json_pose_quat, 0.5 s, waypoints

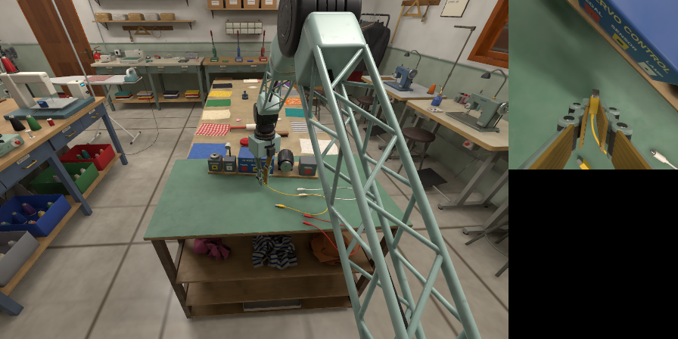R 884 116 64, -1 0 -100, 47 -88 0, 14. Base. Camera 67 205 733, 80 -4 -59, -5 -100 0
{"arm": {"position": [0.884, 0.116, 0.064], "rotation": [0.000, -0.970, -0.241, 0.007], "gripper": 0.014}, "base": [0.000, 0.000, 0.000]}

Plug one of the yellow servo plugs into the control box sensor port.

{"arm": {"position": [0.942, 0.150, 0.064], "rotation": [0.002, -0.999, 0.042, 0.000], "gripper": 0.000}}
